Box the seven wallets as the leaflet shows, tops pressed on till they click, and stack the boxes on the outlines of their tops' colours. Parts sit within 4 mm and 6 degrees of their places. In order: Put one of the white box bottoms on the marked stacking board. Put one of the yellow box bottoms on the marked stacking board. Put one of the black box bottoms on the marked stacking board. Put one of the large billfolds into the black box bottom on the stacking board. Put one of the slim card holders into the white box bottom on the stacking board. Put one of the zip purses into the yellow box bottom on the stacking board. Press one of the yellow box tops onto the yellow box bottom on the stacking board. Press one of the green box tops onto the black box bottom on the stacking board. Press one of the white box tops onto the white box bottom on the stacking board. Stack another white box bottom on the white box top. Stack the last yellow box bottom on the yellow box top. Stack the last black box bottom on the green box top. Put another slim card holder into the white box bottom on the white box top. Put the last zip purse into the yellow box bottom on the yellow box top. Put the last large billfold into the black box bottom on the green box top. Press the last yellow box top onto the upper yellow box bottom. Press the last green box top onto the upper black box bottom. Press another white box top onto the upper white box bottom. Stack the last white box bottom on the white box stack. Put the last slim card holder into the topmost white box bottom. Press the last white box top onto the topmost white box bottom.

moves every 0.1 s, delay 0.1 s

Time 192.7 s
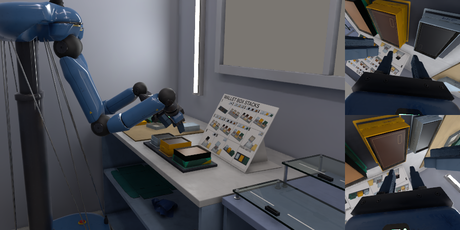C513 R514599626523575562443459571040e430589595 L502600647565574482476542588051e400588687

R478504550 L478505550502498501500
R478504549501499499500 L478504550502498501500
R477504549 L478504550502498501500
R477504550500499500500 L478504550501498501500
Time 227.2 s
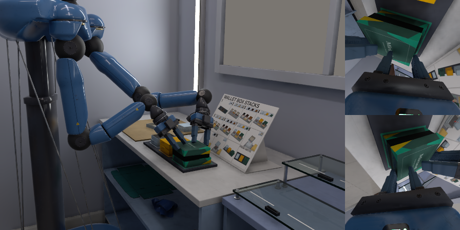C513 R518607580562577483568458560034e413595566 L538608591491581442587534534052e467565651

R500503503499500493500 L494501499497501497500
R501501502 L495502498
R502500502
hold
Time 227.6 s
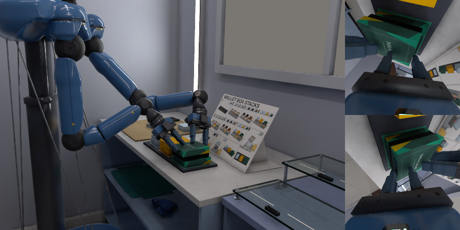C513 R517609581567572481565455561034e408595564 L537608591496580440590529533052e464568652

L496501498
hold
hold
R505500501 L498502498
R508502500501499499500 L501505497499500502500
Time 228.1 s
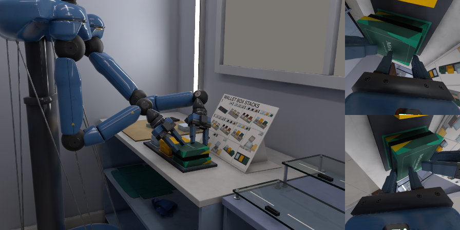C513 R517609581567572482565455561034e408595564 L537608591496580440590529533053e464568652

R509503500 L502506496
R508504500 L501507496500500503500
R506505500500500499500 L499507497
R504505501 L497507497
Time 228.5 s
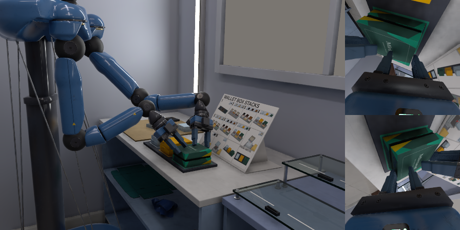C513 R519611580567572482565455561034e409595565 L539611591495580440589531534052e466566651

R503505502501499499500 L496507498
R502504502 L496505498
R502503501 L495505498
R503503501 L495506498
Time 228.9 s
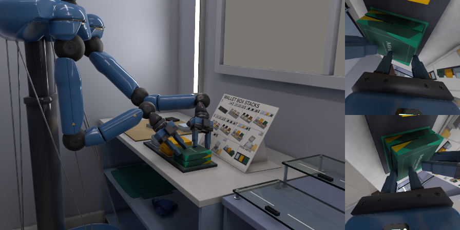C513 R519613580567572482565455561033e409595565 L539612590496580440589530534052e466566651

hold
hold
R503499501 L496502498
R503497501 L496500498
hold
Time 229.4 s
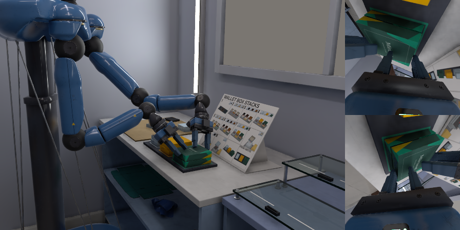C513 R519613580566573482565456561034e409595565 L539613590496580440589530534052e466566651

hold
hold
R500498501 L498500499
R499498500 L500500500
R497498499 L502499501
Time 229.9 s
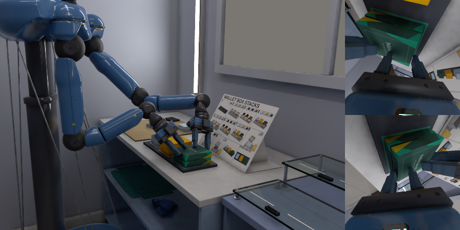C513 R519613580566573482565455561033e409595565 L539613590495580440589531534052e466566651

R496496498 L504497502
R497492498 L503491501
R498487498 L500484502
R500478493499498501500 L496476510500498500500
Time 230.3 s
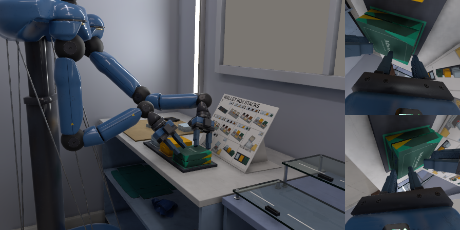C513 R518611579567572483565454561032e407595564 L541611591494580440589532533051e468564651

R501473485499496503500 L493473521501495500540
R501478476498491506500 L489481535502491499540
R501488471496487508500 L488493548503487499540
R501494470495486508500 L488501554504484499540
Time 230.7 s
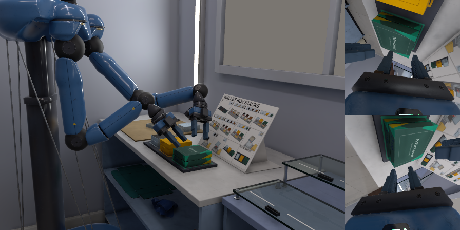C513 R518601573565575486562459567032e412595565 L538601600500581441586530541051e463571656

R501497472494486508500 L491504554504483499534
R501499474493486508500 L494505552504482500500
R500500475493486508500 L496505550505481500500
R501499474492486507500 L498504548505481500500
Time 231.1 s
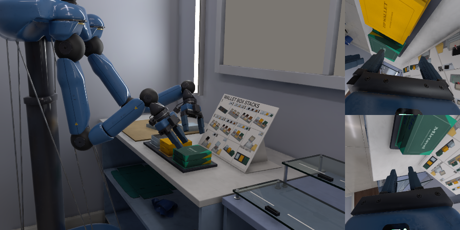C513 R519600561558581493550472582032e418595565 L533602623515584447573526563094e450582665

R501499474491485507500 L499504547505482500500
R501499473491486506500 L500504546505482501500
R501499472492487505500 L500504545505481501500
R501500473492488504500 L501503544505481501500
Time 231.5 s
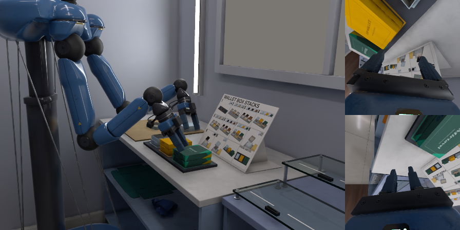C513 R520599549551586494532487594032e425594562 L532604644528587460553521582094e443586671

R502499474493489503500 L501504544505482501500
R501500478495492502500 L502503544505482501500
R501501484496495501500 L502503545505481502500
R500502491 L502503545505481502500
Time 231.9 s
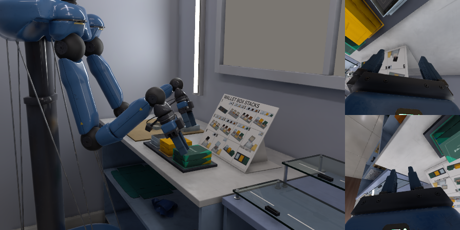C513 R521599538548588494516498599032e429593559 L532605663536590475527516595094e439588674

R500501497 L502504545504482502500
L502504547504482503500
R500500500 L502503549505482503500
L502503550505482503500
